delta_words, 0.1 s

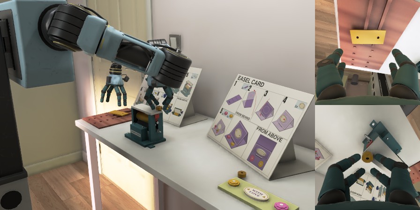R -1 332 1177, 2 99 11, -98 0 19, 30, tips 19 -22 130, 19 23 131, -19 14 128, -19 -13 128. L -229 394 1474, -12 98 -14, 77 0 -64, 109, tips 19 62 131, 19 -63 131, -19 -63 131, -19 63 131. Base. Camera 479, -1 27 96, 100 3 0

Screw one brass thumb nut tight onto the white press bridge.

R left 11 near 1 ccw 37 open 1t500499501i500500500m500508503r500492502 L right 0 open 1t500500500i500500500m500501500r500500500 B500500500
